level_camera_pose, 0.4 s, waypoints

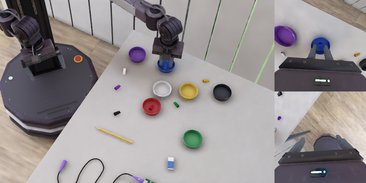R -300 1329 877, 20 97 -16, -92 13 -36, 110. L 141 1388 960, 0 100 0, 98 0 -20, 26. Camera 2219, 2 86 51, 100 -2 0
R425832469520597484408513464110 L535847490500600500598500480026

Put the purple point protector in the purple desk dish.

R425832469519597485408513464110 L523838483500600500593500463026
